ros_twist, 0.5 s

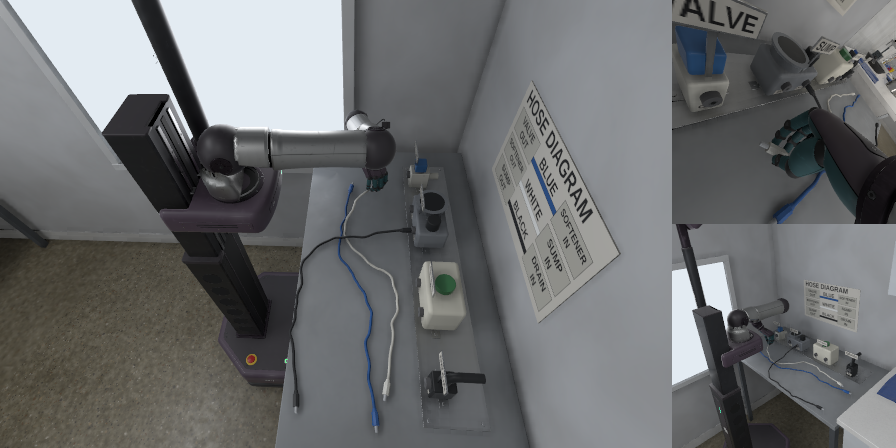R 439 271 59, 1 1 -100, 54 -84 -1, 9, tips 15 31 125, 28 54 125, 3 55 126, -12 52 122, -27 51 110. Base. Camera 364 -591 975, -6 60 -80, 100 5 -4

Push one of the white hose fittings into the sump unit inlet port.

twist: {linear: {x: -0.004, y: -0.117, z: 0.007}, angular: {x: -0.01, y: 0.00, z: -0.68}}
gripper: {position: 0.000}
thumb: {thumb_x: 0.000, thumb_y: 0.000, thumb_z: 0.000}
index: {index_x: 0.000, index_y: 0.000, index_z: 0.000}
middle: {middle_x: 0.000, middle_y: 0.000, middle_z: 0.000}
ring: {ring_x: 0.000, ring_y: 0.000, ring_z: 0.000}
little: {little_x: 0.000, little_y: 0.000, little_z: 0.000}
cmd_vel: {linear: {x: 0.000, y: 0.000}, angular: {z: 0.000}}
